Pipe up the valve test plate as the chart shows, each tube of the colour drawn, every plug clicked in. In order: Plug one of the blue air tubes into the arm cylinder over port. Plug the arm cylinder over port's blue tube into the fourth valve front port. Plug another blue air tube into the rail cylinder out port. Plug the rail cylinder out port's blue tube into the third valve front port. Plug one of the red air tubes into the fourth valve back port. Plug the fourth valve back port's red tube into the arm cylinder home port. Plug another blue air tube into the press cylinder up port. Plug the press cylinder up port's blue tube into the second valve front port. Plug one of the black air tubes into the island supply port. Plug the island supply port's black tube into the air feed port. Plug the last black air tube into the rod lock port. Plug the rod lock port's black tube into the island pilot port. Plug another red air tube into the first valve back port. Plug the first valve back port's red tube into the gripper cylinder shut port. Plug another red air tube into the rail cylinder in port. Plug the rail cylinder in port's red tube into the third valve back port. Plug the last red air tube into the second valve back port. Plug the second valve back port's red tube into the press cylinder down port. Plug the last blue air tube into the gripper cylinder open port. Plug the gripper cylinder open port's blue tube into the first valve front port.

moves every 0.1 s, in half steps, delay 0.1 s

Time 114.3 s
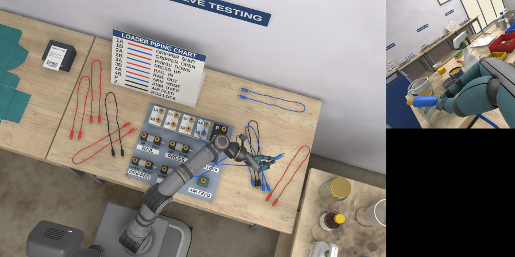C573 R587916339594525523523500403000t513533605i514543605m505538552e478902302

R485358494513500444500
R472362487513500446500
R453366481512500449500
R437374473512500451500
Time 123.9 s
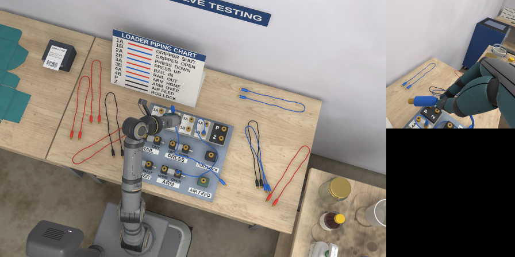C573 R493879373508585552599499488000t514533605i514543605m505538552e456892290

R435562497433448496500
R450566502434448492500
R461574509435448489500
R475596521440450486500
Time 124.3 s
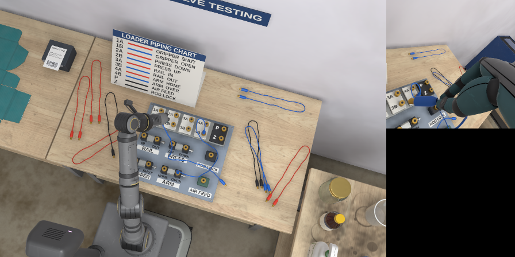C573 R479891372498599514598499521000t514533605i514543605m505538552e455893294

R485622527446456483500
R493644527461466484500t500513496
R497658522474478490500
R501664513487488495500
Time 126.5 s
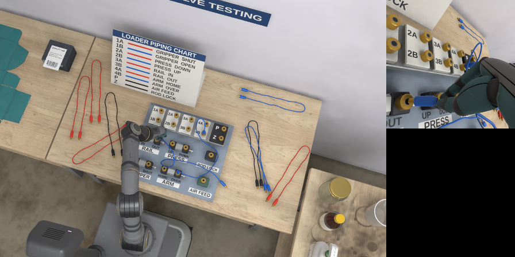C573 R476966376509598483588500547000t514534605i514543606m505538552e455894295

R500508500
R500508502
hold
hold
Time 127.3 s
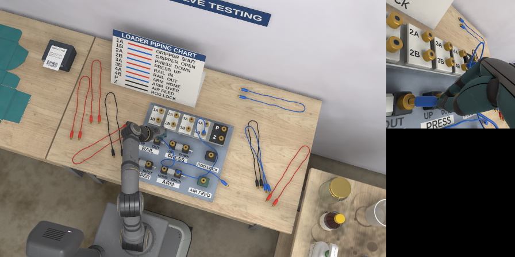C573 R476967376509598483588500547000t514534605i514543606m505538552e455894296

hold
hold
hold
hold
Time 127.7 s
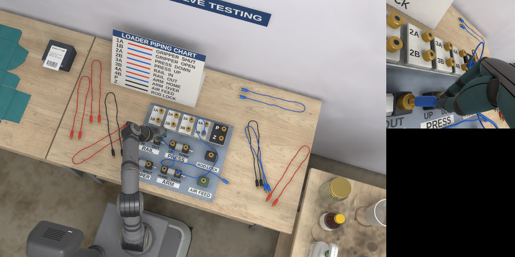C573 R476967376509598483588500547000t514534605i514543606m505538552e455894296

R495502503504500501500t500512496i502489496
R490502506505500503500t500511496i502490496
R484500508509500506500t500510497i502491497
R481502510513500507500t500509497m500500501
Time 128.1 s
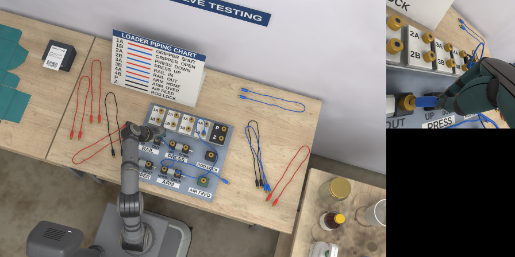C573 R475967376509598484588499547000t514534605i514544606m505538552e455894296

R482504508513500507500i501491497
R484506506511500507500m500500502
R490506506507500504500t499508497
Ri501492497
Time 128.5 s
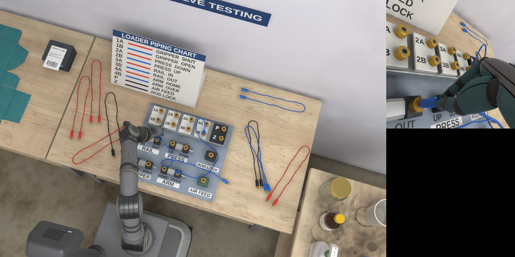C573 R472967378505599491588500547000t513534605i514544606m505538554e454893294

R500506502m500499501
hold
hold
R504508501
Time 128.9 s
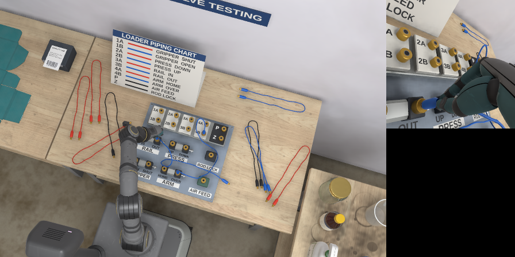C573 R472967378505600492588499547000t514533605i514543605m505537555e454893294

R506510501
R506514501
R506520501
R504522501
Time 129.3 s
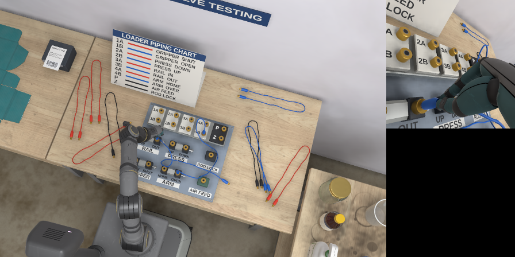C573 R472967378505600492588499547000t514533605i514543605m505537555e454893294

R502526500
R502530500
R502534500
hold
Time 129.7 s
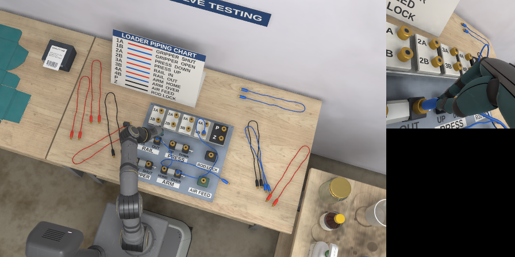C573 R472969378505600493588499547000t513533605i514543605m505537555e454893295

hold
R502526500498500501500
hold
hold
hold
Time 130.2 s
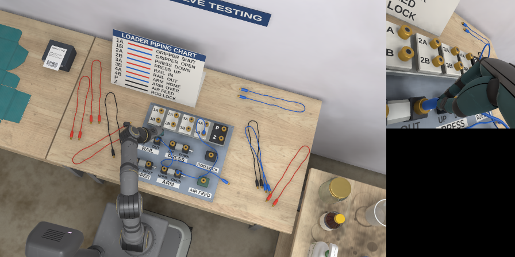C573 R472969379505600493588499547000t513533605i514543605m505537555e455893295

R502518500t500507498i501495498m500500501
R502510500t500501499i500501500m500500503
R502502500t500495499i499507500m500500505
R500492502t500500499i500502500m500500505
R492474515t500495500i499508499m500500505
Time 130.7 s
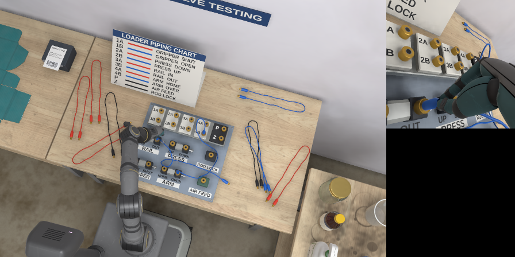C573 R472969379504600492588500547000t513533604i514544606m505537558e455894295

R488452526502500499500t500488501i499511500
R494428525506508499500t501488500
R509420513508520502500t500493500
R534436488515542506500t500498500
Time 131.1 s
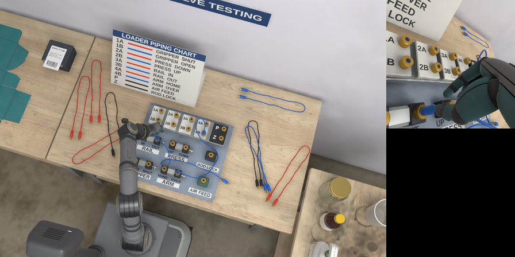C573 R471963382505600493588499547010t513523605i513554605m505537563e454894295

R556462464521560507500t500501500
R574486448527572507500
R583496438528578505500
R588500433529578501500
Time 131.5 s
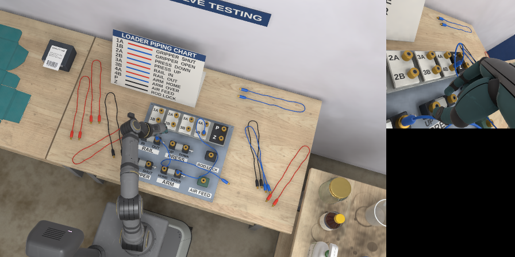C573 R477955378501600502598499521013t513521604i513556606m505537563e455892292

R593502428527578498500
R596502426528578494500
R596500426527578492500
R595500428528580488500
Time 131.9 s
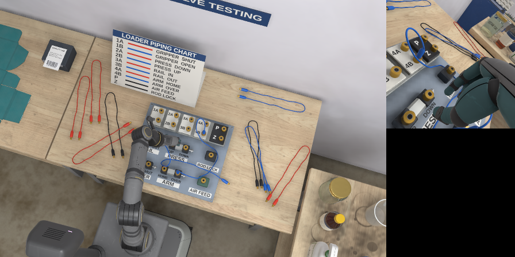C573 R492955368505598518597499477012t513522604i513556606m505537563e456891287

R595500428526580486500
R593502428523580483500
R593502430521578480500
R593502430518578478500
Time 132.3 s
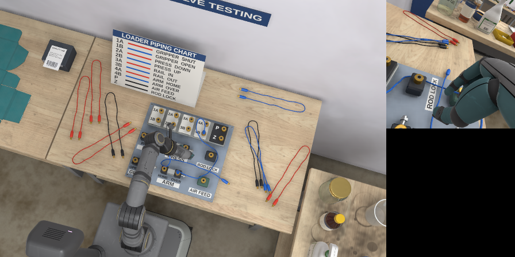C573 R507955356522594526578500437012t513522604i513557606m505537563e457890285

R592502432516578475500
R589502437514578475500
R584502442512578474500
R574508450509578471500
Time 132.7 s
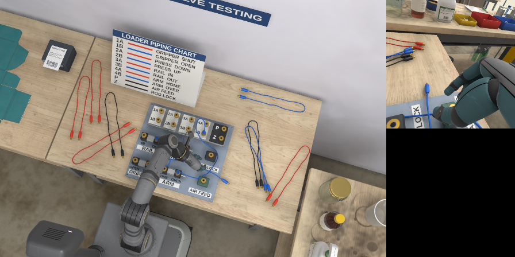C573 R523955345544587521544500410012t513522604i513557606m505537563e460892289

R562520457505578470500
R551552467501576471500
R541584477500568475500
R526612488498548481500
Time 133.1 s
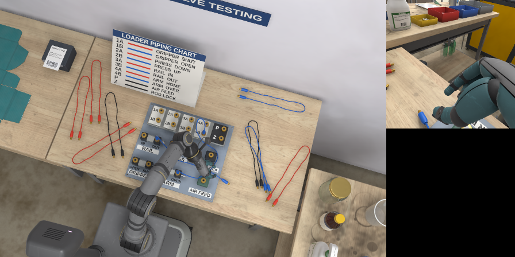C573 R534958337562579501502500400012t513522604i513557606m505537563e465897299

R514624493498528489500e525556568
R505612497499512496500
R500588498
R500554500
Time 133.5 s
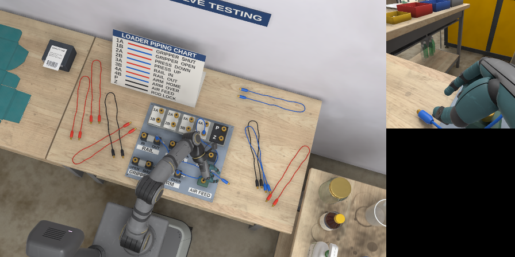C573 R538976335567573486480499402012t513522604i513557606m505537563e471906311

hold
hold
R500502500
hold
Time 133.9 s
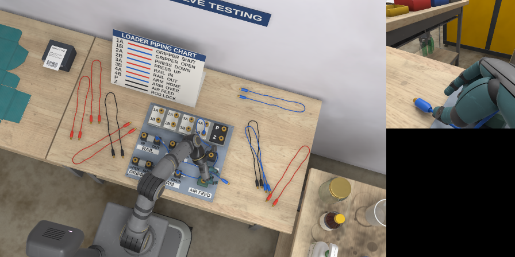C573 R538983335567573486480500402012t513522604i513557606m505537563e472909314

hold
R515504497504498511500
R530512493505496522500
R548524489507494530500
R553532486508492535500
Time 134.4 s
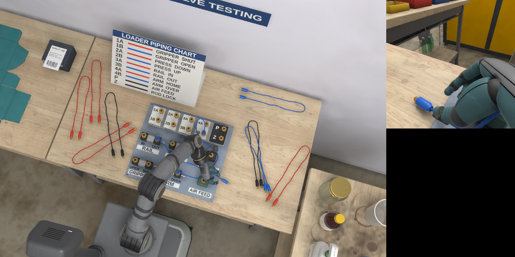C573 R538983334565575487480500402012t513522604i513557606m505537563e473909313

R544532488506494528500
R530526493504496517500
R515518495502498509500
hold
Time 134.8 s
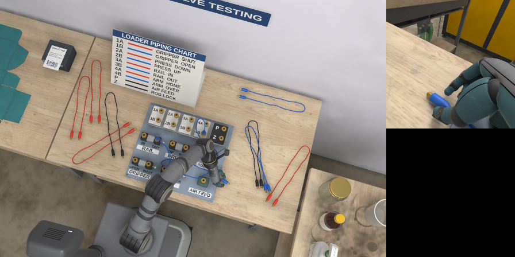C573 R546989332551586492484500401012t513522604i513557606m505537563e479911312

hold
Rt500503500i500497500
Rt500505500i500494500
hold
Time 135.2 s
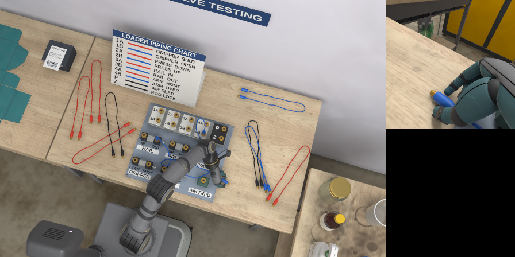C573 R547990332549587492484500401012t513522604i513556606m505537563e480912312

Rt500504500i501494500
Rt500504500i501495500
Rt500503499i501495498m500500499
Rt501507498i501492497m500500497
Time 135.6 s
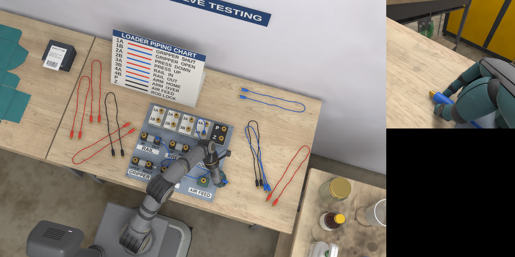C573 R547990332549587492484501401005t513526605i513551606m505537563e480912312

hold
Rt501509498i501493498m500500497
Rm500500497
hold
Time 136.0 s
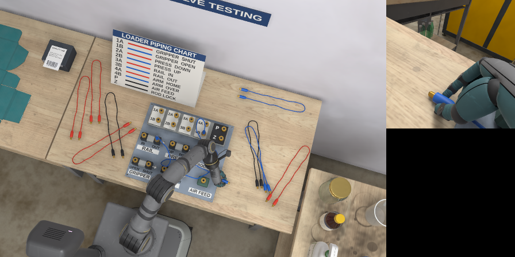C573 R547990332549587492484501401004t513526604i513549605m506537560e480912312

Ri501492498m500500497
hold
hold
Rm500500498
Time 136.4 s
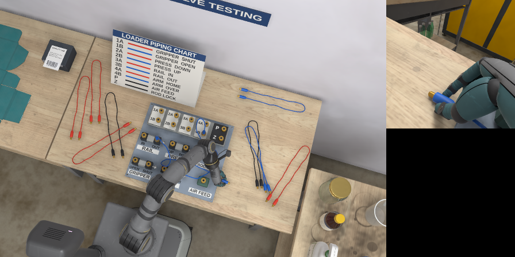C573 R547990332549587492484501401004t513527605i513550606m506537557e480912312

R500486500
R500462500
R504430501500494498500m500501498
R510402502499484494500
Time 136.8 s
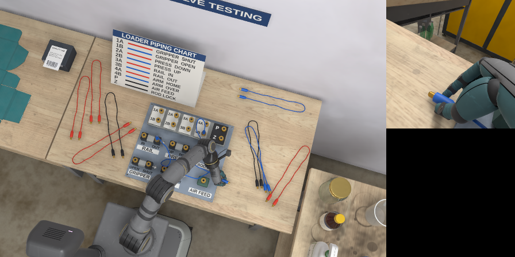C573 R547987332549587493484501401004t513527605i513550606m506537555e480911312

R525400506498466489500
R548416514498448483500
R573446520501434478500
R589474523502426476500
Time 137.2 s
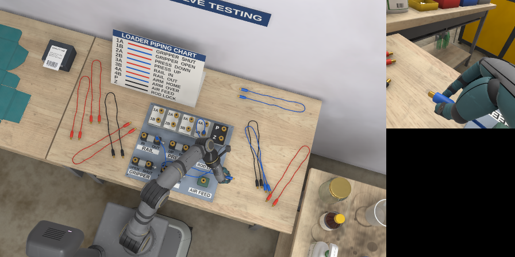C573 R552972334555583502503500400004t513527605i513550606m506538553e476904306

R593502522506422475500
R589528521508422475500
R570560517509430480500
R542592512508446485500
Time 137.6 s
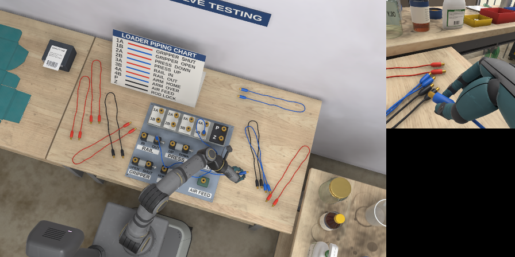C573 R567972338560575529544500410004t513527605i513550606m506538553e475901301

R519606505506466493500
R506600501
R500572500e508530537
R498540500
